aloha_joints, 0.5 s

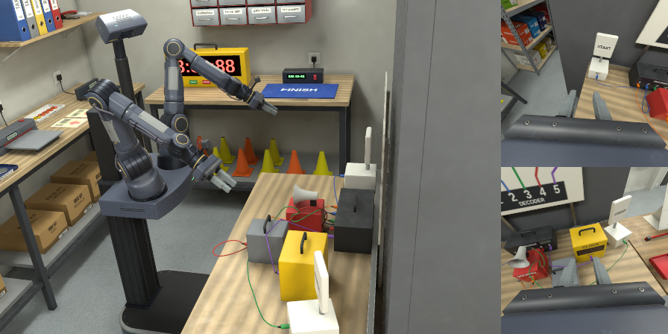R joints 44 1 28 120 80 -6 80, 503 -365 1151, 80 -14 -58, -17 -98 0, 32. L joints 58 1 43 120 76 -7 84, 504 361 1150, 81 14 -57, 17 -99 0, 32. Torso joints 587. Base. Camera 1005 -1769 1957, -26 86 -45, 97 25 -8
[1.011, 0.021, 0.751, 2.100, 1.318, -0.119, 1.472, 0.29, 0.762, 0.015, 0.486, 2.093, 1.403, -0.104, 1.392, 0.29, 0.587, 0.000, 0.000, 0.000]

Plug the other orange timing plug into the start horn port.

done
